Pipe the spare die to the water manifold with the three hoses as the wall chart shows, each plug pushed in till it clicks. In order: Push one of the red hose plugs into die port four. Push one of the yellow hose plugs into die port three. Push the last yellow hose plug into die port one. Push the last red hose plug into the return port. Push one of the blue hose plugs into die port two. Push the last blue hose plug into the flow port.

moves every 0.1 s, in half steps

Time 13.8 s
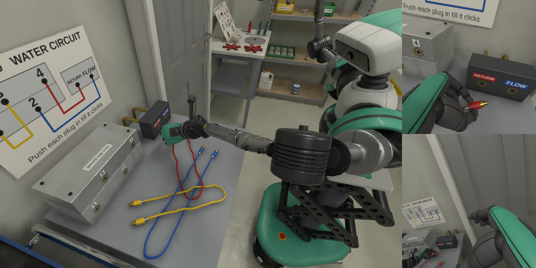C543 R569530482445553435418482555096t515488623i521606624m504606625r487607622l472604602e649588510 L466634400488574567598499519003t516465624i516439625m507455563r490456556l478458551e544567310

L499482482500476494500
L494480470502468494500t501491497i501510497
L494480462502466492500
L494482458502466492500
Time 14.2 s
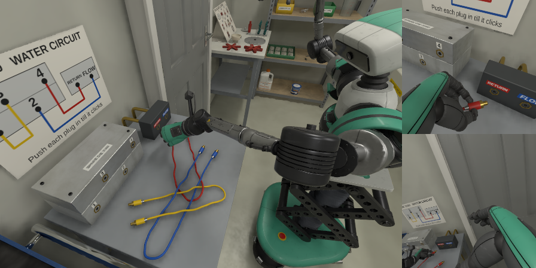C543 R569530482445553435418482555096t515488623i521606624m504606625r487607622l472604602e649588510 L464630394477574563592494540003t516465624i516439625m507455563r490456556l478458551e545565309

L494482458502466492500t502489497i502511497
L492484458502466492500t502490497i502510497
L490482456504466492500t502488496i502512496
L490484456504464492500t501491497i501510497
